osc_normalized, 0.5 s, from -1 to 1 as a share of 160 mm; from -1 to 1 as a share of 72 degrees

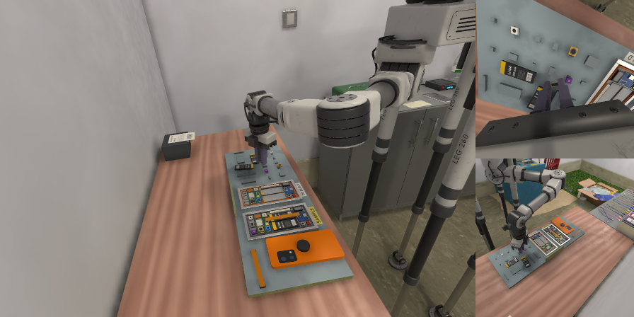R 621 -111 52, 0 0 -100, -58 82 0, 15. Base. Camera 750 642 544, -5 -85 -53, -99 12 -11

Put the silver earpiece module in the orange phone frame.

[0.304, 0.535, -0.001, -0.006, 0.003, -0.263, 0.80, 0.000, 0.000, 0.000]
